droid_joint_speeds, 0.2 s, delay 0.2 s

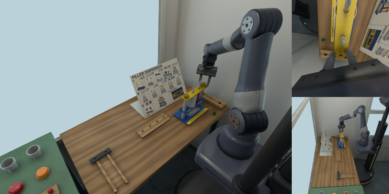R joints 32 25 96 0 60 -147, 398 -211 203, -1 0 -100, 91 42 0, 37. Torso joints 527. Base. Camera -39 610 778, 62 -49 -62, -64 -77 -3

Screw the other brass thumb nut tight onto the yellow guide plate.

[0.00, 0.00, 0.01, 0.00, -0.01, -0.10, 0.66, 0.000, 0.000, 0.000, 0.00]
